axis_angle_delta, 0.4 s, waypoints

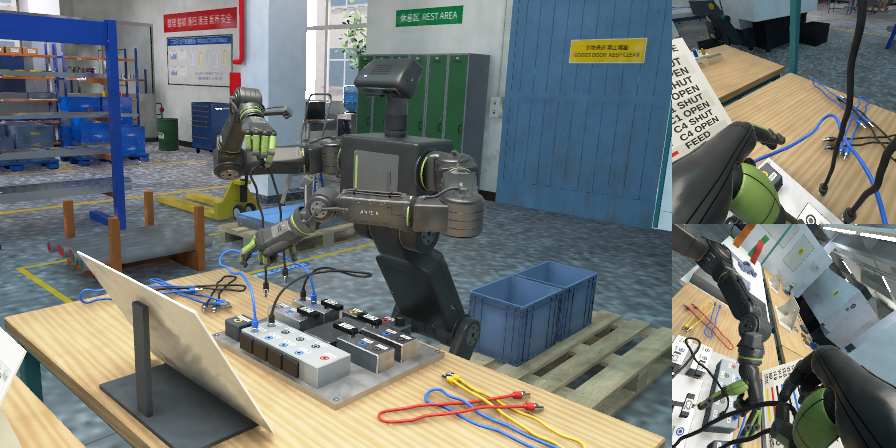R 445 -47 403, 19 26 -95, 33 89 31, 0, tips 17 34 107, 19 50 108, 7 45 63, -10 43 56, -22 42 51. L 473 6 195, -30 -48 -82, -86 51 2, 96, tips 15 12 123, 24 -104 125, 6 -107 125, -10 -40 66, -21 -39 59. Base. Camera 1358 1113 612, -69 -69 -23, -71 70 3

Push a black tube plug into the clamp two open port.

right position: 0.0 -0.1 0.0; thumb: 0.1 0.7 -0.3; index: 0.2 -0.8 -0.6; middle: 0.0 0.0 0.0; ring: 0.0 0.0 0.0; little: 0.1 -0.1 0.2
left rotation: 0.86 -0.49 -0.14 0.5; thumb: 0.0 0.0 0.0; index: 0.0 -0.1 -0.1; middle: 0.0 0.0 0.0; ring: 0.0 0.0 0.0; little: 0.1 0.0 -0.1
base: 0.1 -0.1 0.0
